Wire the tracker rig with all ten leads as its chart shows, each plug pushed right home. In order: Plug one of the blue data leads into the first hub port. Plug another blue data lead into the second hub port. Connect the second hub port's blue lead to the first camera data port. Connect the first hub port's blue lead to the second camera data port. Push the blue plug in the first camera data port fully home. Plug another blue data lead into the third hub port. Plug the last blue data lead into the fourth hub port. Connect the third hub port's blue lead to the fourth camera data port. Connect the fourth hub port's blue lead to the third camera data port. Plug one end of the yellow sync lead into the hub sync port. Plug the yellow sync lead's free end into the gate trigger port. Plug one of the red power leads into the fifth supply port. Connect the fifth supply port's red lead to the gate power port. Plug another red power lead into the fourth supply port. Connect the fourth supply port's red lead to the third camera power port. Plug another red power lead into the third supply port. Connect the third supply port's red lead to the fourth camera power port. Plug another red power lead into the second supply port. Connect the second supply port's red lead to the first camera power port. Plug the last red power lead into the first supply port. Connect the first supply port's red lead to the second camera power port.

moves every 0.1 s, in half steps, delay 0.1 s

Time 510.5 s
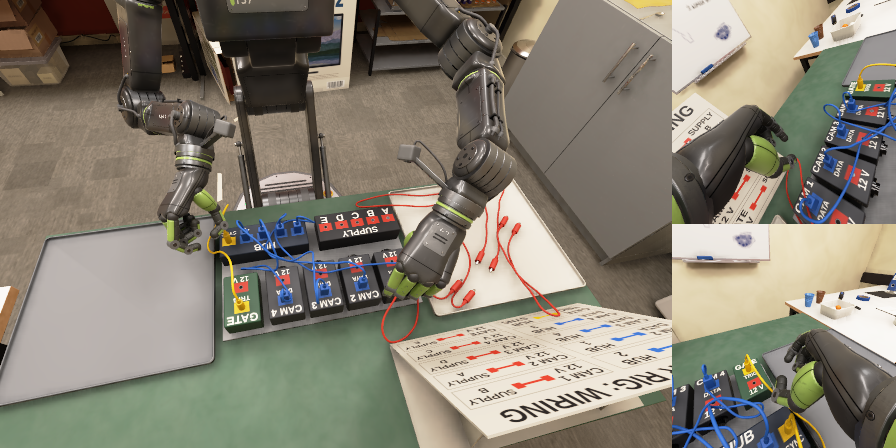C555 R448621322539577450441479422012t517528606i517566608m506544574r490540566l479539560e391618414 L527616304476597491546520587012t515473624i515434625m506457574r490459566l479461559e566571402

hold
hold
hold
hold
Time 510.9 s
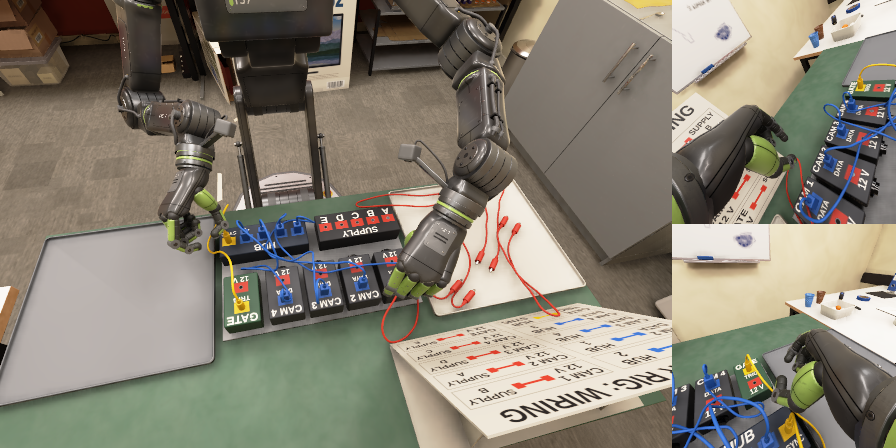C555 R449620322539577449442478422012t517528606i517566608m506544574r490540566l479539560e391619414 L528616304475596491546520587012t515473624i515434625m506457574r490459566l479461559e566571403

hold
Li500499500
Lt500506501i499492502
Lt500519502i499478502
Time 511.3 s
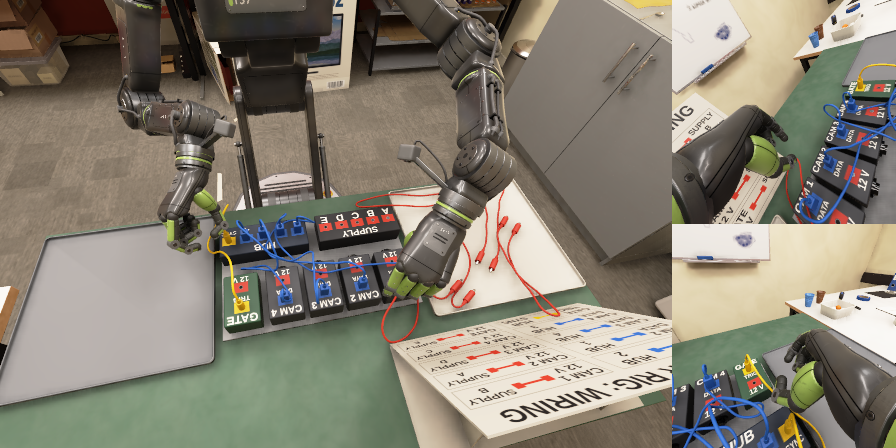C555 R449620322539577450442478422012t517528606i517566608m506544574r490540566l479539560e391619414 L528616304476597491546520587013t515473625i515433625m506457574r490459566l479461559e566571403

Lt500531500i500468499
Lt500533498i501470497
hold
hold
